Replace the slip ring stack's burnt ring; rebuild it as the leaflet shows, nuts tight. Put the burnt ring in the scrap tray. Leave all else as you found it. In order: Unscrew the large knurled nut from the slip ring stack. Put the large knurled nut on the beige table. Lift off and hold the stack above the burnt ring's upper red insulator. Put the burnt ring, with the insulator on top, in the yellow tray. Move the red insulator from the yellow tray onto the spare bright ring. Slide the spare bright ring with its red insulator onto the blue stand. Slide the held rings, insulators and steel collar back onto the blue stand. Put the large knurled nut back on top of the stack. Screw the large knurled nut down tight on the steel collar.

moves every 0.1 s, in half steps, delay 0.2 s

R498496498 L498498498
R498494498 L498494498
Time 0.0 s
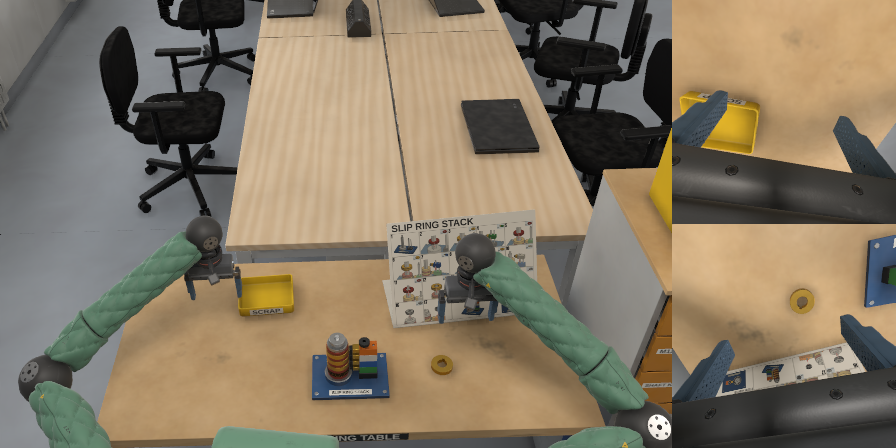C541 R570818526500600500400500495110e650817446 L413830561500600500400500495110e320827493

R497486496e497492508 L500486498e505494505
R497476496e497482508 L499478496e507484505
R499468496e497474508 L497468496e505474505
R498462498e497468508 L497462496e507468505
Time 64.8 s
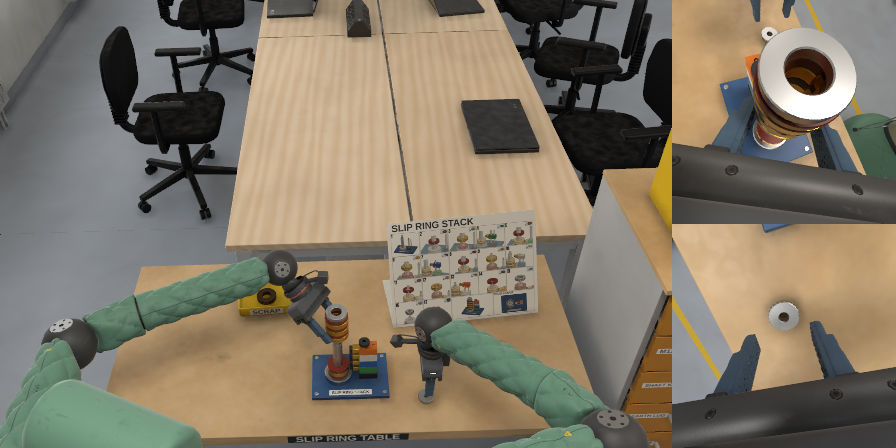C541 R547859509500600500502500600053e607763404 L491831527560572466451499413056e343794491

L497502499
L497502499
L497502497
L497502497
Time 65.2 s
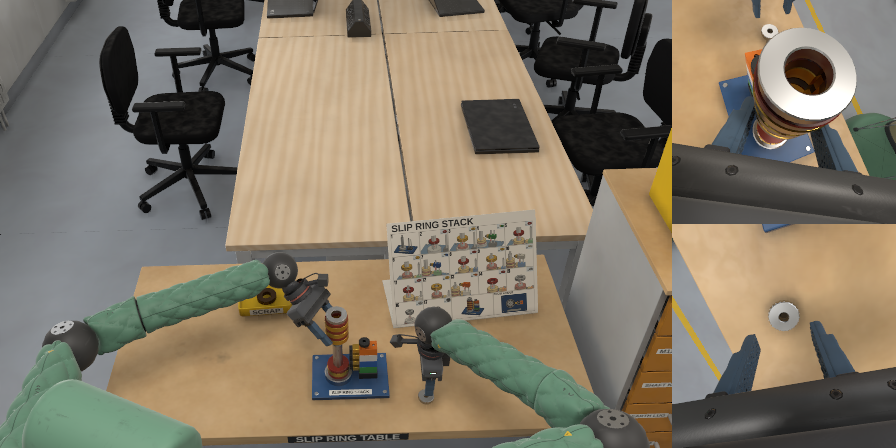C541 R547859509500600500502500600053e607763404 L491833528560572466451499413056e343796490

L497502497
L497502499
L497502499
L497502497
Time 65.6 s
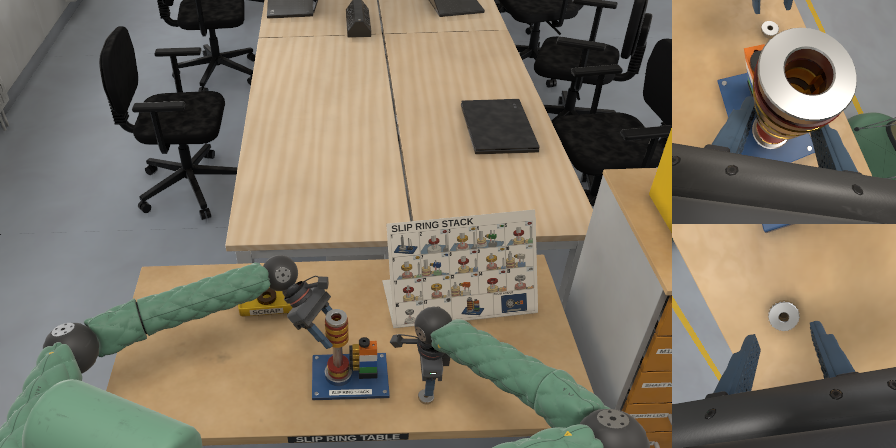C541 R547859509500600500502500600053e607763404 L491835528560572466451500413056e343797490

L497504497
L497502497
L497502497
L497502499
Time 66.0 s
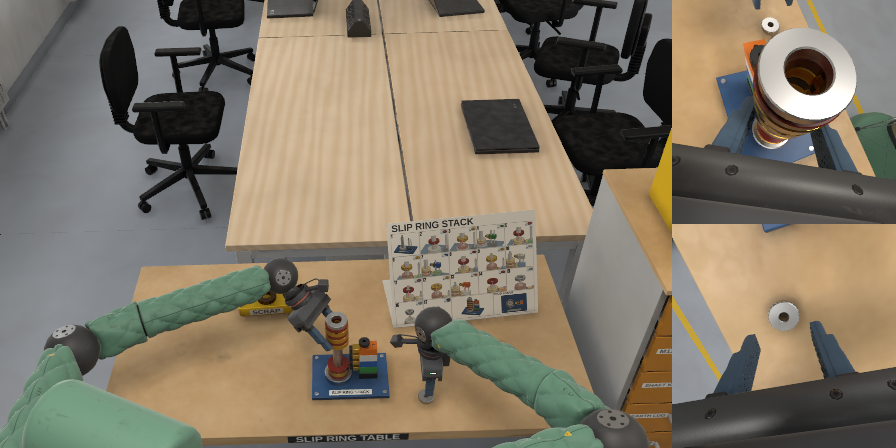C541 R547859509500600500502500600053e607763404 L491838527560572466451500413056e343799490

L497504499
L497502499
L497502497
L497502497
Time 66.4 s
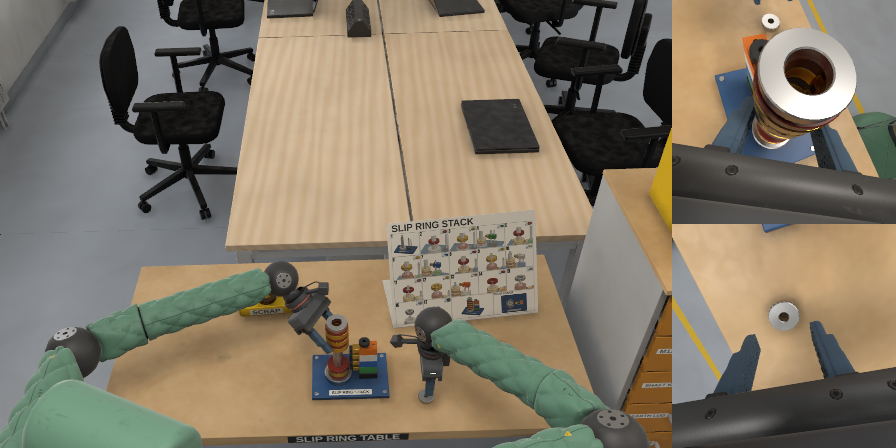C541 R547859509500600500502500600053e607763404 L491841528560572466451499413056e344800489

L497502499
L497500499
L497498497
hold
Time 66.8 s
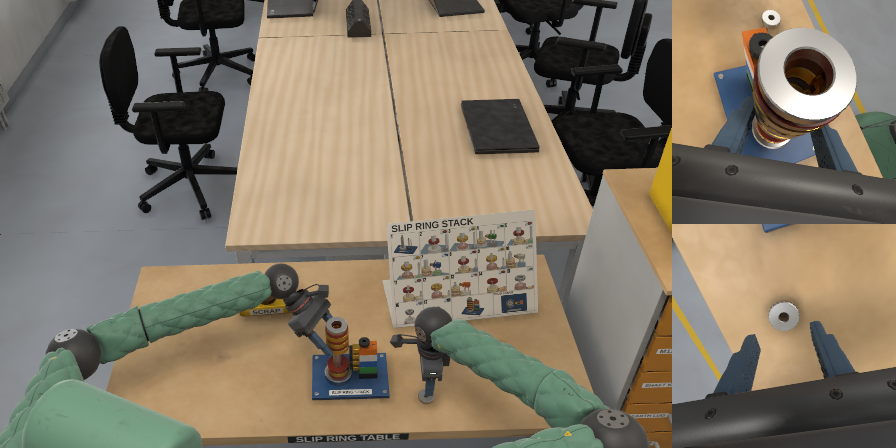C541 R547859509500600500502500600053e607763404 L491842528560572466451500413056e344801489

hold
R498506496 L497502499
R497518497 L497514499
R497532499 L498530496e520520495
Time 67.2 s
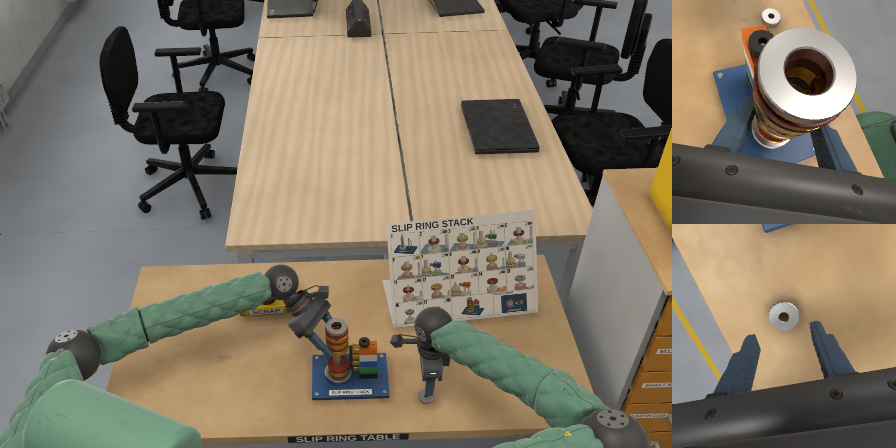C541 R547860509500600500502500600053e607763404 L491844528560572466451500413056e344802489

R497544499 L498540496e519524494
R497546497e488504536 L497542497e521530493
R497538497 L497536497e521528493
R499524498 L497526497
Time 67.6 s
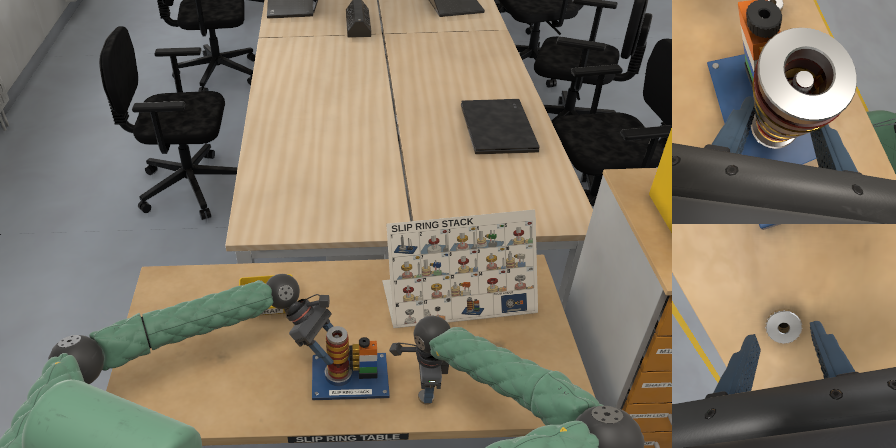C541 R547870509500600500502500600053e606764408 L491853527560572466451499413056e345806488

R498514496 L497510497
L497500497
hold
R499496498500500500460 L498496496500500500524
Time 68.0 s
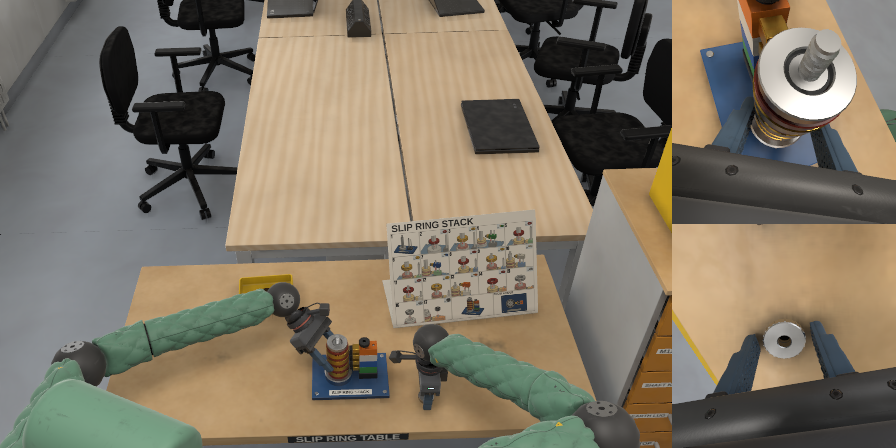C541 R547874509500600500502500600053e605765409 L491859527561572466451500413056e345809487

R499496498500500500460
R497496499500500500460
R497496499500500500464 L499498498
R499496498
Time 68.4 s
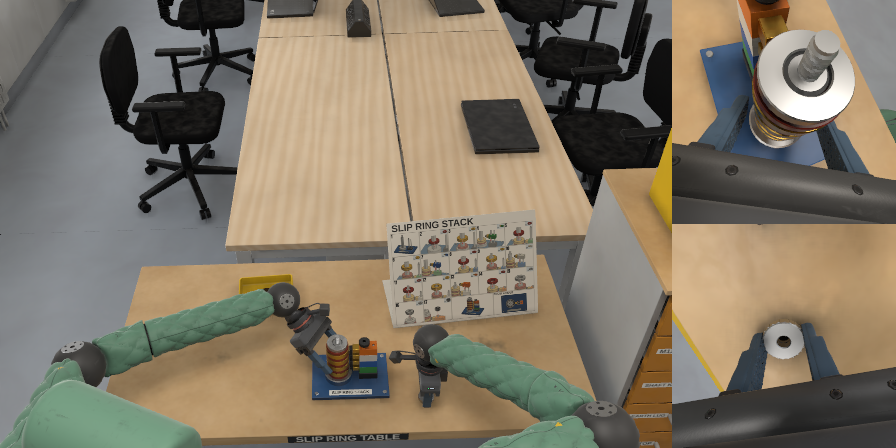C541 R547874509500600500502500600037e605765409 L491858527560572466451500413080e345809487

hold
hold
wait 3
R497486499 L490488502
R497472497 L481478506
